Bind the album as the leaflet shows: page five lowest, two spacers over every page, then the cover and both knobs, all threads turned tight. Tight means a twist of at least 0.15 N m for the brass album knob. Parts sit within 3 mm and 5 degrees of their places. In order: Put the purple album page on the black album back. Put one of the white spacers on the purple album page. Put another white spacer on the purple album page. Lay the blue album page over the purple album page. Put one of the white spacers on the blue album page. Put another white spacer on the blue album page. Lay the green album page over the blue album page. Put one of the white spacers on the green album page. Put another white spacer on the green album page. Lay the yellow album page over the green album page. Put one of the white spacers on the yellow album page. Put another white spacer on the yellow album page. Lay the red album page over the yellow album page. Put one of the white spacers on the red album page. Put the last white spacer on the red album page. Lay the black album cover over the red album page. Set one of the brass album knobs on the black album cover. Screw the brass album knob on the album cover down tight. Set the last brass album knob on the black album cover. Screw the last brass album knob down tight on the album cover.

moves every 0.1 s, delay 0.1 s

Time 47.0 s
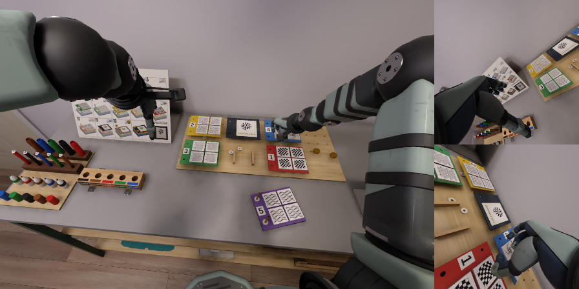C551 R558639376500600501478499597023t513515590i514564591m506537562r492534555e566539308 L462577329500600500522500402080t513510603i518411604m503411605r489410602e430509251

R527510535500516500500
R525509532501514500500
R522508528501512499500
R517506522501510499500
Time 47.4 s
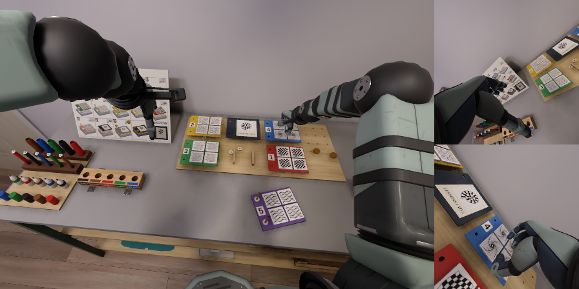C552 R570644392499600501501499600023t513515590i514564591m506537562r492534555e566551313 L462577329500600500522500402080t513510603i518411604m503411605r489410602e429509250

R512504516501507500500
R506501508
hold
R499499499
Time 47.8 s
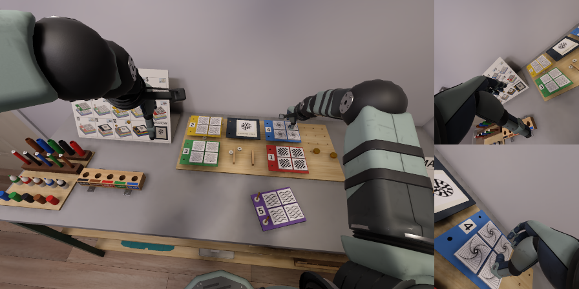C552 R574646398499600501509499600023t513515590i514564591m506537562r492534555e566556315 L462577329500600500522500402080t513510603i518411604m503411605r489410602e429509250

hold
hold
hold
Rt500497505i499506503m499501505r500500501
Rt501485510i500521505m498509519r499501513
